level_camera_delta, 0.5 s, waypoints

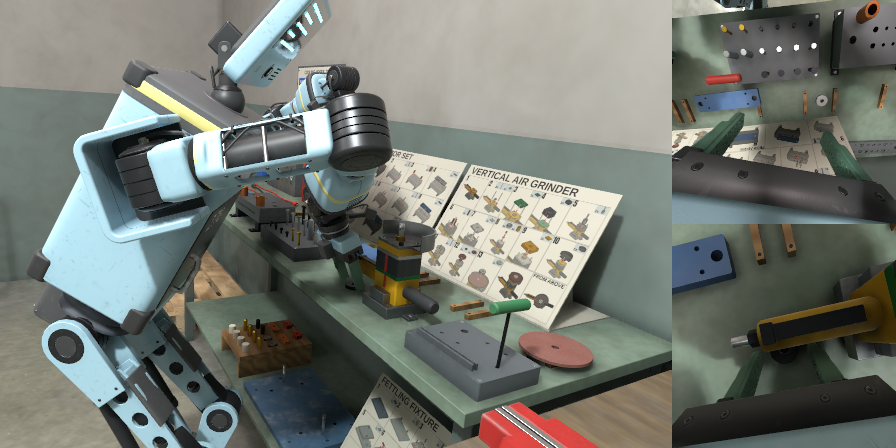R 60 386 1063, 34 93 17, 48 -2 -88, 61. L 19 151 1434, 2 100 1, -18 0 98, 106. Base. Camera 407, 2 24 97, 100 -7 0

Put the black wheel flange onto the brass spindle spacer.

R507507504500500500500 L500501500 B500500500
